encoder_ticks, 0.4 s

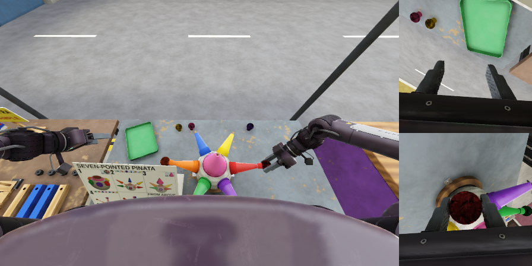R joints 86 75 -121 97 -59 35 -138, 326 -310 948, -27 58 -77, -85 22 47, 44. L joints 87 116 -98 126 -44 5 -65, 395 402 1088, 55 -25 -80, -14 91 -39, 62. Torso joints 861. Base. Head 0 57. Camera 123 -2 1558, 54 0 -84, 0 -100 0
3031,2903,671,3149,1376,2446,475,44,3033,3366,932,3487,1547,2101,1305,62,861,0,0,2048,2047,2701

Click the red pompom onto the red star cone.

3023,2891,673,3152,1388,2443,486,37,3033,3365,932,3484,1546,2102,1305,62,861,0,0,2048,2047,2701
